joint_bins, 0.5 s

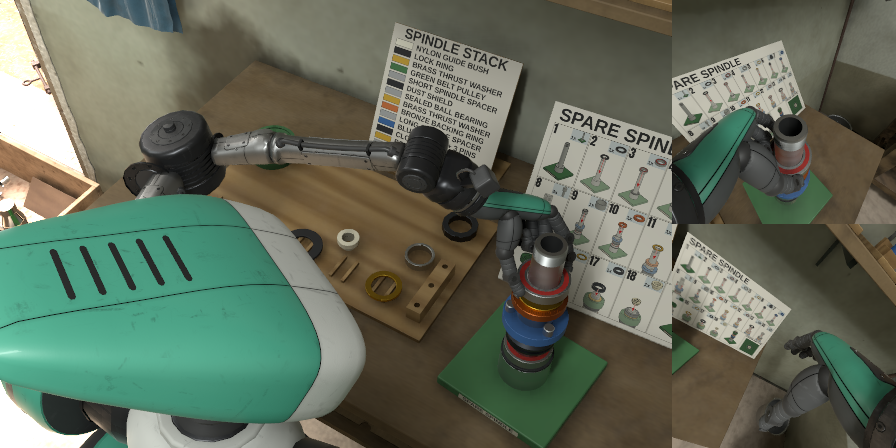R joints 106 75 -50 96 -96 101 -163, 466 -407 404, 2 0 -100, 100 3 2, 96, tips 15 -12 123, 21 106 124, 4 106 125, -13 107 122, -28 104 102. L joints 97 28 -79 101 80 -52 64, 488 -128 239, -24 -54 -81, -91 42 -1, 41, tips 17 -8 124, 15 -83 126, 6 -45 63, -10 -43 56, -22 -41 51. Torso joints 227. Base. Camera -149 -341 1050, 51 44 -74, 61 -79 -5

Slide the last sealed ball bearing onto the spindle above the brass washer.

128 128 128 128 128 127 128 255 128 128 128 128 128 128 128 128 128 128 128 128 128 128 128 123 129 125 129 123 132 129 67 128 128 128 128 128 128 128 128 128 128 128 128 128 128 128 129 128 128 128
